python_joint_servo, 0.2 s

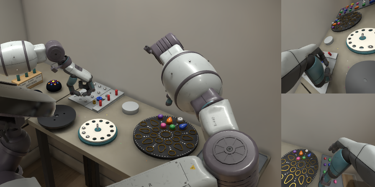R joints 145 28 -88 99 73 -86 72, 791 27 279, 0 0 -100, 100 0 0, 119, tips 21 -14 152, 30 130 154, 6 130 155. L joints -7 87 46 108 95 -61 -13, 631 540 64, -6 4 -100, -89 46 7, 1, tips 24 -43 133, 27 -73 135, 9 -55 80. Torso joints 281. Camera 20 -719 962, 51 67 -54, 80 -60 2
right.servo_j([2.531, 0.481, -1.539, 1.729, 1.278, -1.503, 1.254])
right.gripper.move(0.119)
right.move_thumb(0.021, -0.014, 0.152)
right.move_index(0.030, 0.130, 0.154)
right.move_middle(0.006, 0.130, 0.155)
left.servo_j([-0.129, 1.518, 0.803, 1.891, 1.662, -1.058, -0.226])
left.gripper.move(0.001)
left.move_thumb(0.024, -0.043, 0.133)
left.move_index(0.027, -0.073, 0.135)
left.move_middle(0.009, -0.055, 0.080)
torso.move(0.281)

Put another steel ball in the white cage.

right.servo_j([2.531, 0.481, -1.540, 1.730, 1.277, -1.503, 1.255])
left.servo_j([-0.150, 1.504, 0.825, 2.021, 1.592, -1.058, -0.091])
left.move_thumb(0.025, -0.045, 0.132)
left.move_index(0.028, -0.070, 0.134)
